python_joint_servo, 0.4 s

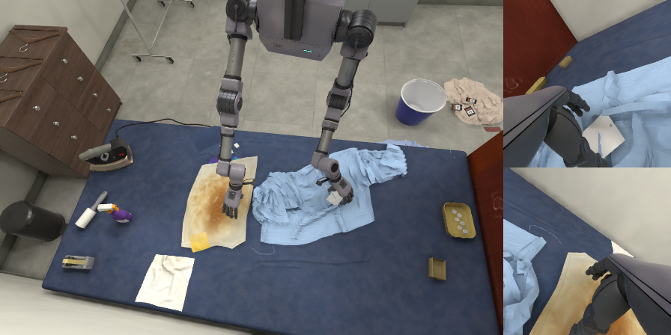R joints 47 -3 2 164 12 -163, 614 -110 78, 0 0 -100, 100 0 0, 96, tips 15 -12 123, 26 105 124, 5 106 125, -16 106 122, -40 102 103. L joints -1 0 63 -43 -54 90, 398 355 47, 0 0 -100, -40 -92 0, 82, tips 15 1 125, 25 -95 126, 5 -96 125, -15 -96 122, -38 -95 107. Torso joints 680. Base. Camera 946 198 1418, -38 -21 -90, -33 94 -8
right.servo_j([0.817, -0.060, 0.037, 2.855, 0.217, -2.852])
right.gripper.move(0.096)
right.move_thumb(0.015, -0.012, 0.123)
right.move_index(0.026, 0.105, 0.124)
right.move_middle(0.005, 0.106, 0.125)
right.move_ring(-0.016, 0.106, 0.122)
right.move_little(-0.040, 0.102, 0.103)
left.servo_j([-0.014, -0.006, 1.092, -0.755, -0.946, 1.577])
left.gripper.move(0.082)
left.move_thumb(0.015, 0.001, 0.125)
left.move_index(0.025, -0.095, 0.126)
left.move_middle(0.005, -0.096, 0.125)
left.move_ring(-0.015, -0.096, 0.122)
left.move_little(-0.038, -0.095, 0.107)
torso.move(0.680)
base.move(0.000, 0.000, 0.000)

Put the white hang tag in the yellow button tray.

right.servo_j([0.818, -0.059, 0.036, 2.857, 0.217, -2.854])
left.servo_j([0.004, -0.010, 1.050, -0.769, -0.954, 1.632])
left.gripper.move(0.083)
left.move_thumb(0.015, 0.002, 0.125)
left.move_index(0.025, -0.096, 0.126)
